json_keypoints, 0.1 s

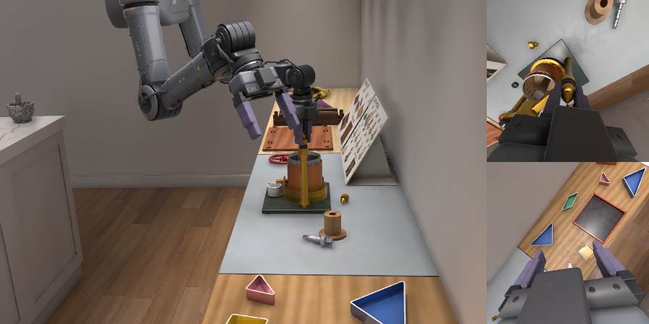R 407 -597 475, 39 -38 -84, -69 -72 0, 94. L 446 78 259, 0 0 -100, -71 -70 0, 27. Base. Camera 496 -1702 758, -13 94 -30, 99 12 -5
{"right": {"points": [359.9, -551.3, 576.2, 446.4, -555.6, 475.5, 367.1, -637.5, 475.4]}, "left": {"points": [445.7, 77.2, 379.1, 429.0, 61.0, 259.0, 462.6, 94.2, 259.1]}, "base": [0.0, 0.0, 0.000]}

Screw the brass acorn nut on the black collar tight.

{"right": {"points": [359.7, -551.4, 576.2, 446.2, -555.7, 475.5, 367.0, -637.6, 475.4]}, "left": {"points": [446.9, 75.7, 379.1, 437.0, 73.7, 259.1, 456.2, 80.0, 259.1]}}
